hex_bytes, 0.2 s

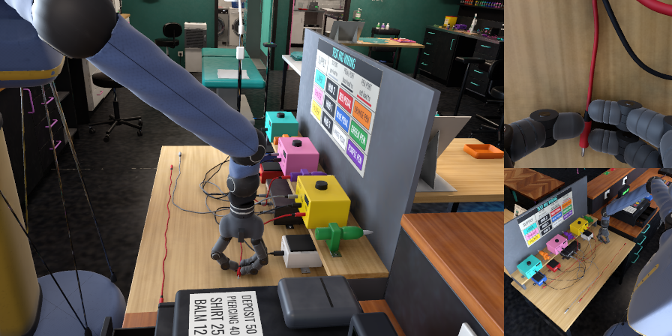R 1 697 843, 0 100 0, 100 0 -1, 3, tips 0 -15 159, 15 9 161, -15 11 161. Base. Camera 1501, 2 43 90, 100 -5 0

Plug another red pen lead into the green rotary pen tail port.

81D8007EC800800800FFF8008117F58007EB7F4800800800800800800
